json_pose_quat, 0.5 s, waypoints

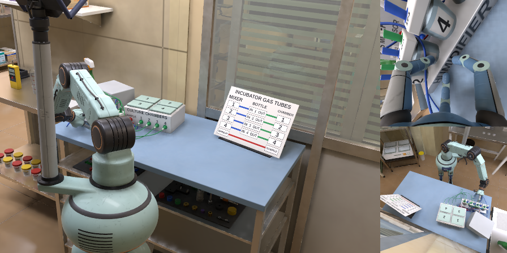R 623 339 33, 79 -32 -52, -48 19 -86, 42, tips 0 -28 146, 24 14 146, -22 20 147. Base. Camera -1170 -392 897, 90 10 -42, 14 -99 5
{"arm": {"position": [0.623, 0.339, 0.033], "rotation": [0.275, -0.487, 0.721, -0.408], "gripper": 0.042, "thumb": [0.000, -0.028, 0.146], "index": [0.024, 0.014, 0.146], "middle": [-0.022, 0.020, 0.147]}, "base": [0.000, 0.000, 0.000]}

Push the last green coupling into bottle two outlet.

{"arm": {"position": [0.636, 0.332, 0.033], "rotation": [0.275, -0.479, 0.722, -0.417], "gripper": 0.044, "thumb": [0.000, -0.028, 0.147], "middle": [-0.033, 0.000, 0.148]}}
